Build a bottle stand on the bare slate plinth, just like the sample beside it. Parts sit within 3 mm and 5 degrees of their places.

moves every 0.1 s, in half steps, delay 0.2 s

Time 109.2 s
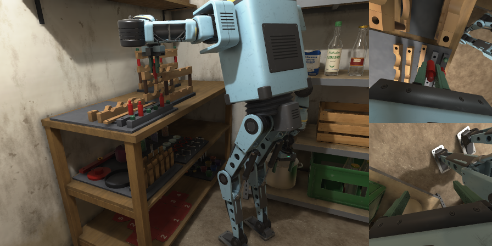C519 R643694571486599496405485472110e660563574 L462529562500600500588500452021e449486486

L516462599
L517482603
L518494604
L517500607e505488605
L517500607e511476598
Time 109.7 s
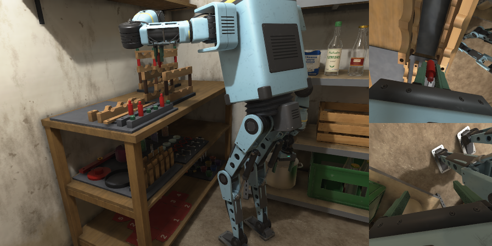C519 R643694571486599496405485472110e661563574 L467521592500600500588500452021e445487517

L517498607e520480597
L517500607e526490597
L517500607
L519504606
L517500607
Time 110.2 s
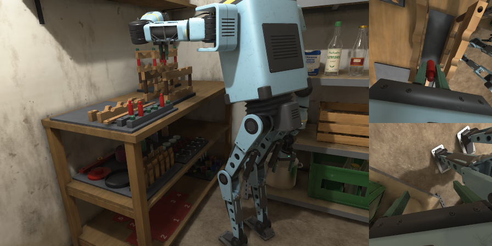C519 R643694571486599496405485472110e660563574 L471521620500600500588500452021e451483545

L515500603
L515500597
L513502587
L510502567
L505502547
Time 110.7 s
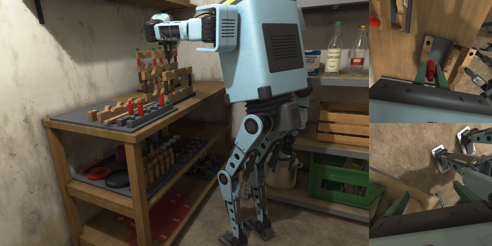C519 R643694571486599496405485472110e660563574 L476521646500600500588500452021e466481569

L502504529
L501508515
L500508504
L498506501
hold
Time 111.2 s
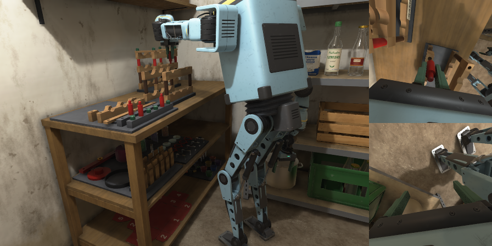C519 R643694571486599496405485472110e660563574 L477522651499600500588501452021e472480575

hold
hold
L498508501
L498516501501502502500
L498516501
L499510503
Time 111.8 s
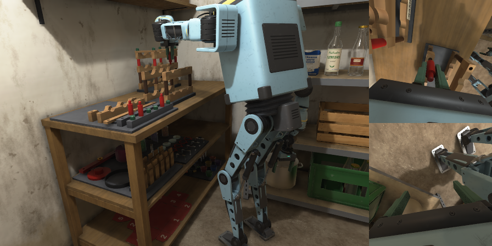C519 R643694571486599496405485472110e660563574 L476524652498600501587502452021e472481575

L498508501
L500508500
L500508500
L500508500
L500506500
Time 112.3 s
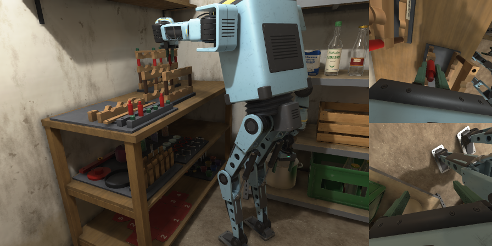C519 R643694571486599496405485472110e660563574 L476526652498600501587502452021e472483575

L500506500
L500506500
L500508500
L500510500
L500512500
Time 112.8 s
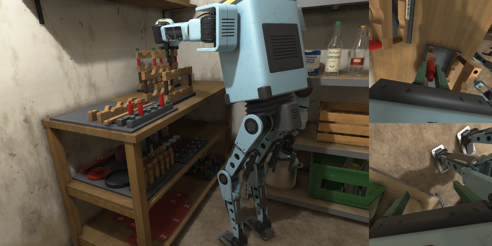C519 R643694571486599496405485472110e660563574 L476528652498600501587502452021e472484575

L500510500
L500508500
hold
hold
hold
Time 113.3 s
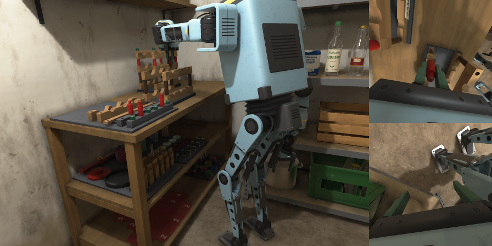C519 R643694571486599496405485472110e660563574 L476529652498600501587502452021e471485575

L500508500500500500520
hold
hold
hold
L500494500
L500488500e501486502
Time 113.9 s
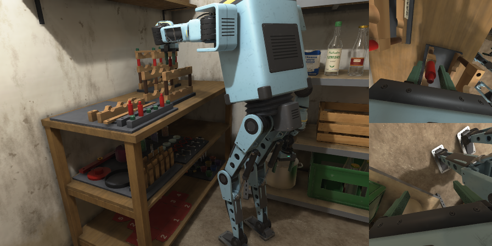C519 R643694571486599496405485472110e660563574 L476531652498600501588502452041e471485574

L500470500e501476502
L500446500
L502436499
L502440499
L500462489
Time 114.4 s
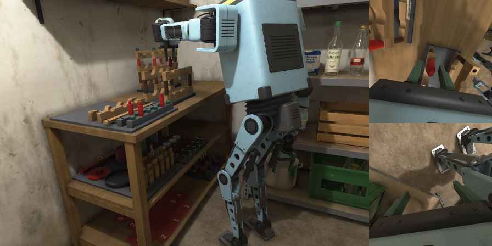C519 R643694571486599496405485472110e661563574 L476520652498600501588502452041e472479575

L498480473
L495494446
L495498419
L494500400500502500500e431498413
L493500391e435486402
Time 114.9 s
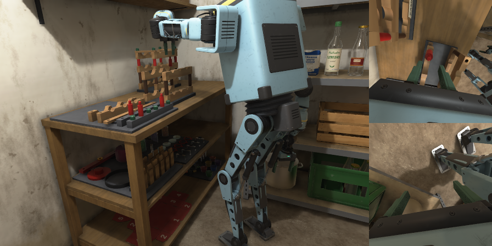C519 R643694571486599496405485472110e661563574 L476515641498600501588502452041e464478566

L496500388497502499500e446494401
L496500388e453504404
L494502387499502498500e459510402
L494502387e466510399
L496500386499502498500e475508398
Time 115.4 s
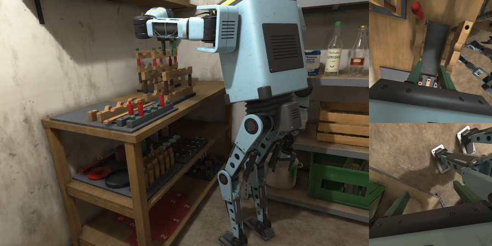C519 R643694571486599496405485472110e661563574 L474515615498600501587502450041e449478540

L496506388e482506396
L494520389497502499500
L494532393
L496548399
L497550407
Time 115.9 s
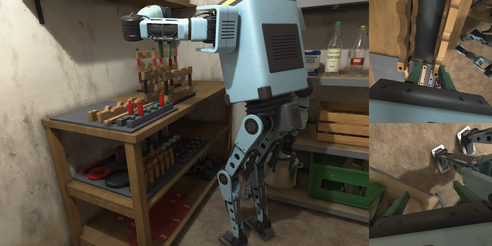C519 R643694571486599496405485472110e661563574 L473519582499600501586501449041e445481511

L498542426497502499500
L497526452
L498514477
L499506492500500500500
hold
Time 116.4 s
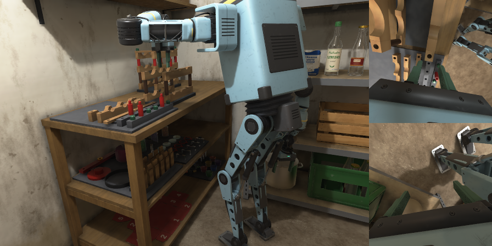C519 R643694571486599496405485472110e661563574 L472528565500600500585500448041e448484492

hold
hold
R496496506e499496503 L500490500
R490482514503500501500e500484504 L500472500503500501500e504500500
R487468518503500503500e501470504 L500456500503500503500e509500501
R495460508e508462499 L499458498e513498501
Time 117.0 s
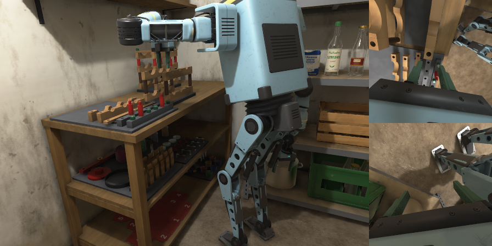C519 R642693572486599497405485472110e661562574 L472526565500600501585501448041e448484492

R503464492e512466493 L500470500e515502505
R513476478497500497500e516476492 L500490500497500497500e511518511
R516492475 L500508500e505524509
R511500485497500497500 L498510501497500499500
hold
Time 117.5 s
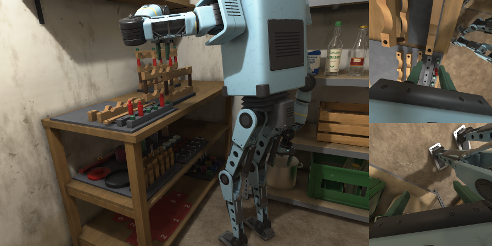C519 R643685571486599497405486472110e663555573 L472519565500600501585500448041e451486493

hold
hold
B501500504
B504501516
B506501526
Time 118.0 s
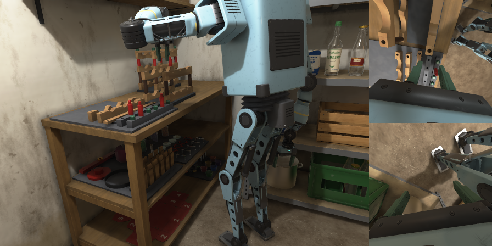C519 R643685571486599496405486472110e663555573 L472519565500600501585500448041e451487493

B506501526
B504500514
hold
hold
hold
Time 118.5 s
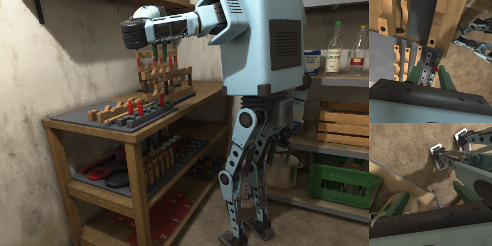C519 R639685577487599495407486466110e660555580 L469519559500600501589500454041e453487486

hold
L500500500
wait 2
R500500500 L501502496
L500506485
L500520465
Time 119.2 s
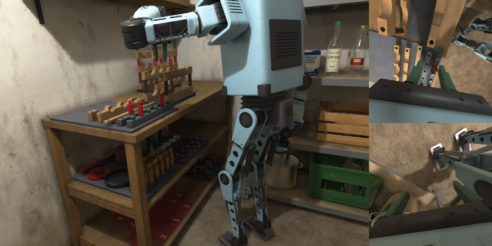C519 R640685576487599495407486466110e660555580 L469519559500600501589500454041e453487486

L500536444
L501550429500502500500
L501558422
L500564423
L499568429
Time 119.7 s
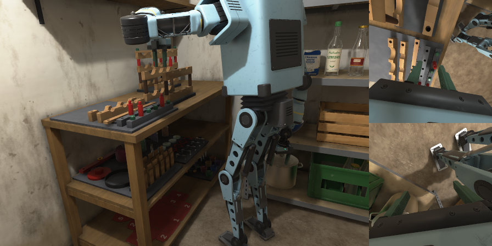C519 R639685576487599495407486466110e660555580 L469530544500600501588500453041e459480467

L500570446498502501500
L499568463
L500558479
L499546490
L499530496
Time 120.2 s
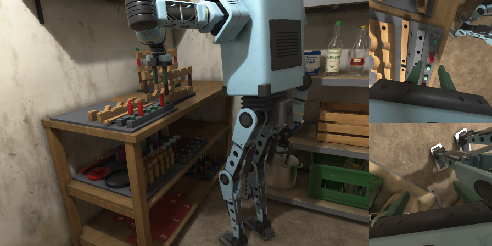C519 R640685576487599495407486466110e660555580 L469546531500600500588500452041e466472456

L500516500
L501506502
hold
hold
L498500501
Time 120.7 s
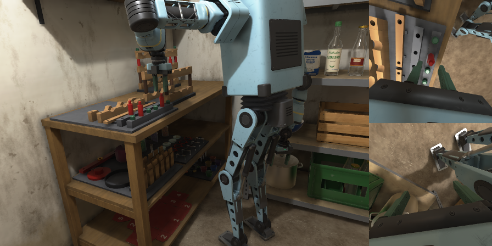C519 R639685576487599495407486466110e660555580 L470552530500600500588500452041e466473457

hold
L500500500
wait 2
L499504498
L501514498501500498500
L502526499
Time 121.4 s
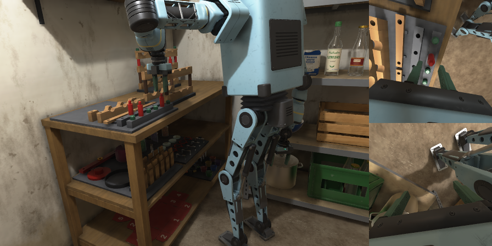C519 R639685576487599495407486466110e660555580 L469553530500600500588500452041e466473457

L500540500
L500546500
L500544500
L500536500
L500524500
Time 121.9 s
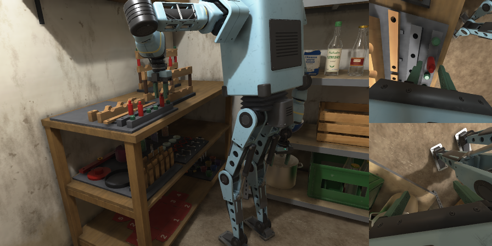C519 R639685576487599495407486466110e660555580 L470562530501600501588499452041e464477459

L500512500
L500504500
hold
L500500500500498500460
hold
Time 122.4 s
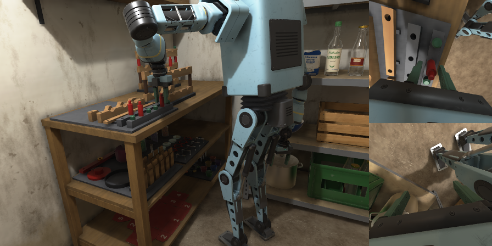C519 R639685576487599495407486466110e660555580 L470566530501600501588499452038e464478459

L500502500
hold
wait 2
L500494500
L500484500
L501458504
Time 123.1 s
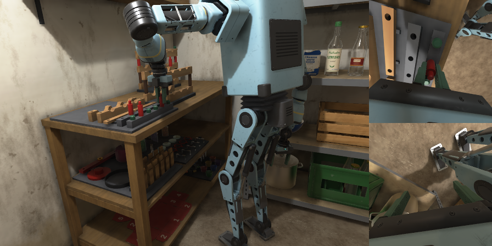C519 R640685576487599495407486466110e660555580 L470566530501600501588499453021e464478459

L503432510
L510414526
L518410545
L525414561500502500500
L526420573
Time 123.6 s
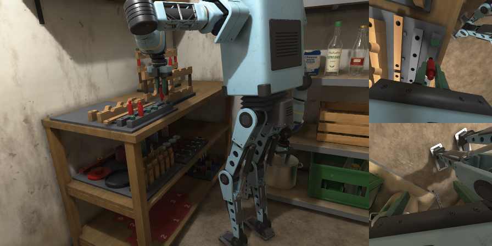C519 R639685576486599495407486466110e660555580 L471550534501600501588500453021e464476460

L528424579e456554591
L529428581e458546609
L530432585e464540624
L532440591e471522630
L536460598e479496630
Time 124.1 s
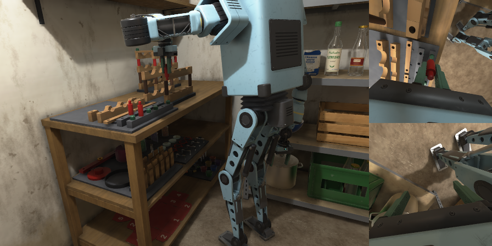C519 R640685576487599495407486466110e660555580 L479527556500600501588500452021e453489484

L537478602e485476624
L538488605e494462617
L538496605e505466611
L538498605e514470609
L536500606e521472604
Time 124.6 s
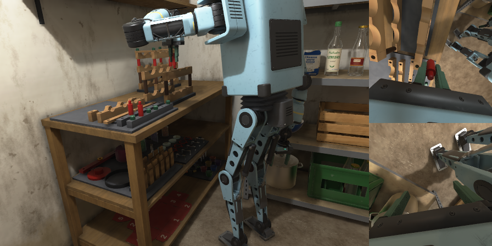C519 R640685576487599495407486466110e660555580 L489521583500600500588500452021e451483518

L536502606e529484604
L538500605e539492601
L538500605
L538500604
L534502598
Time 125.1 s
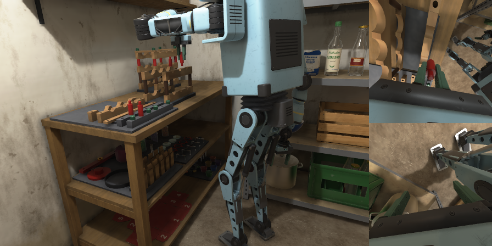C519 R639685577487599495407486466110e660555580 L498521609500600500588500452021e460479546

L531500589
L526500572
L518502551
L509506531
L505508515
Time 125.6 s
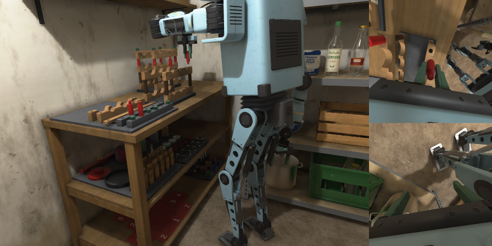C519 R639685576487599495407486466110e660555580 L507521633499600500588501452021e473478564

L502508506
hold
hold
hold
L498508501
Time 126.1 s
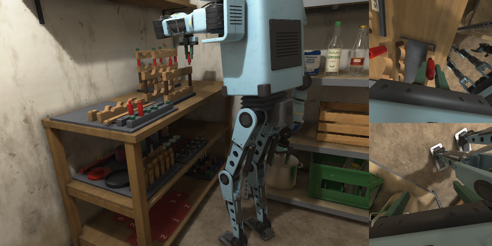C519 R639685576487599495407486466110e660555580 L508522635499600501588501452021e474478565

L499516502501500502500
L499516502
L502510499
L501508498
L500506500
L500508500
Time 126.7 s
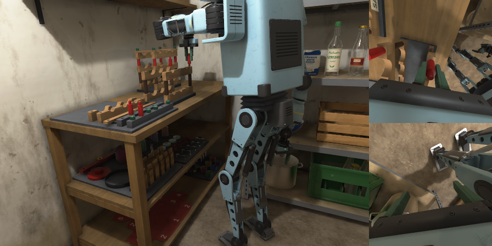C519 R639685576487599495407486466110e660555580 L507525635498600501588502452021e474480565

L501506502
L500506500502500499500
L500506500
L500508500
L501508502
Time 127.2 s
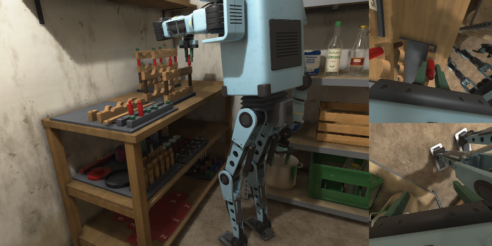C519 R639685576487599495407486466110e660555580 L507527635499600501588502452021e474481565

L501510502
L500510500
L500510500
L500512500
hold
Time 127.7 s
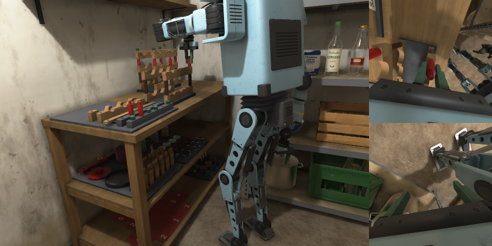C519 R639685576487599495407486466110e660555580 L507529635499600502588502452021e474482565

hold
hold
L500512500500500500520
hold
hold
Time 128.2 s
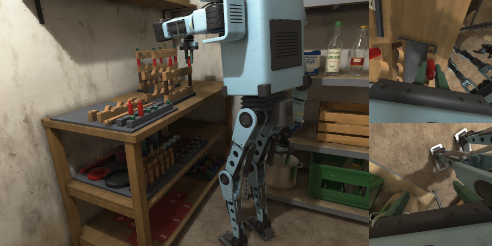C519 R640685576487599495407486466110e660555580 L507530635499600501588502452029e474482565

hold
L500498500
L500498500
L500496500
L500494500
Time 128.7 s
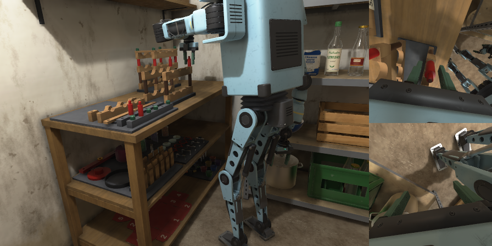C519 R639685576487599495407486466110e660555580 L507530635499600501588502452041e474483565

L500494500
L497494497
L495496489
L484500467e473494473
L471502444
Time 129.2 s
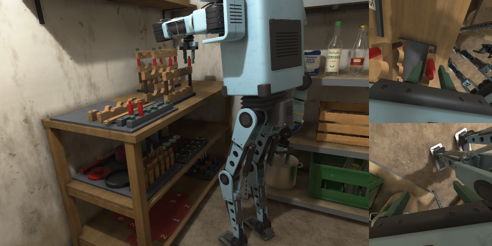C519 R639685576487599495407486466110e660555580 L507529633499600502588502452041e473482564

L458500423
L454498410
L450500404
L449502402
L449500402
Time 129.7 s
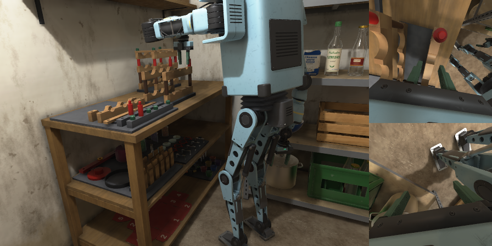C519 R639685576487599495407486466110e660555580 L495529611499600502588502452041e460483545

L449500402e465494398
L449500402
L451500402
L451502402
L450500404
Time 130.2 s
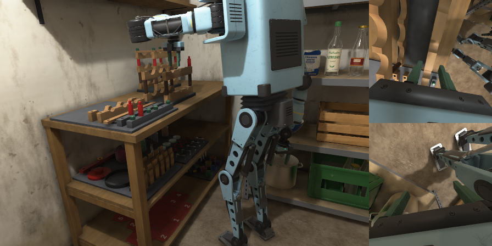C519 R639685576487599495407486466110e660555580 L483529587499600502588502452041e451482516

L450500404
L449500402498500499500
L449500402
L451500402
L451500402
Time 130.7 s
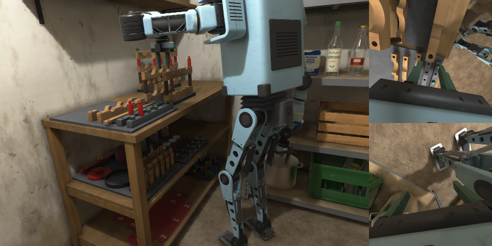C519 R639685576486599495407486466110e660555580 L468529559500600501588500452041e452480485

L450500404
L450500404
L449500402
L449500402
L451502402e559484432
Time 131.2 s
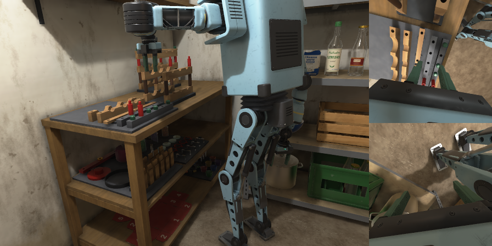C519 R639685576487599495407486466110e660555580 L455529535500600501588500452041e465474457

L452504404e557488441
L451512406e552490451
L455530413e545490461
L460552424498500501500
L469568440
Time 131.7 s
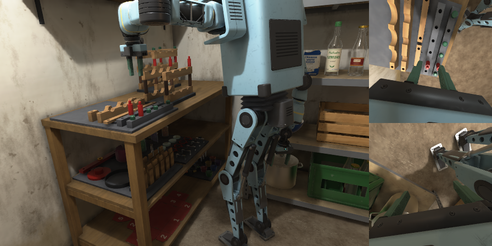C519 R639685576486599495407486466110e660555580 L441534508500600501588500452041e480470442

L476568457
L487564477
L495552491
L499534496
L500518500
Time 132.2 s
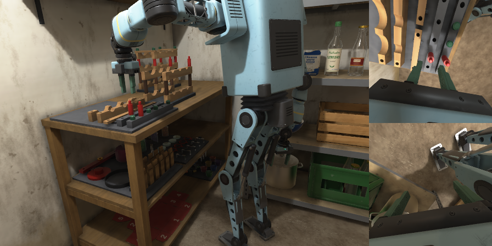C519 R639685576487599495407486466110e660555580 L437550500500600500588500452041e481470441

hold
L500502500
hold
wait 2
L500504500
L501508502
